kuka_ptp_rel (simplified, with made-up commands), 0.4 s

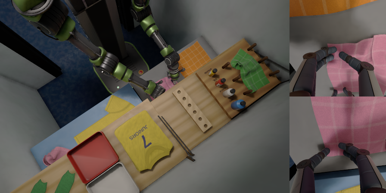R joints -31 23 48 20 -103 32, 438 39 -2, 3 0 -100, 100 -3 3, 27, tips 0 -29 146, 12 10 147, -12 21 147. L joints 2 -10 88 17 -41 154, 448 215 -5, 0 0 -100, 97 -26 0, 8, tips 0 11 141, 12 -11 143, -12 -16 144. Torso joints 679. Base. Camera 664 -168 1376, -16 10 -98, 57 82 0

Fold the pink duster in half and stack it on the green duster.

R: PTP_REL {A1 0.08, A2 -0.14, A3 0.93, A4 0.01, A5 -0.74, A6 0.21}
R: GRIP(23.3)
R: SET_index({index_x 0.0, index_y -6.7, index_z 0.3})
L: PTP_REL {A1 -0.05, A2 -0.05, A3 0.12, A4 -0.29, A5 -0.26, A6 0.29}
L: GRIP(8.0)
L: SET_thumb({thumb_x 0.0, thumb_y 3.6, thumb_z 4.9})
L: SET_index({index_x 0.0, index_y -1.2, index_z 3.4})
L: SET_middle({middle_x 0.0, middle_y -0.4, middle_z 3.0})
